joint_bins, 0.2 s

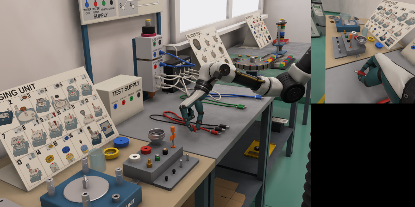R joints 19 18 97 38 -75 10, 542 -242 55, -2 41 -91, 100 4 0, 2, tips 16 35 124, 16 59 125, 7 45 63, -10 43 56, -22 42 51. Torso joints 335. Base. Camera 900 800 548, -19 -92 -34, -97 22 -4

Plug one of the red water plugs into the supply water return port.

133 118 114 114 138 129 1 129 134 124 130 123 124 128 128 128 128 128 128 128 128 128 128 128 128 128
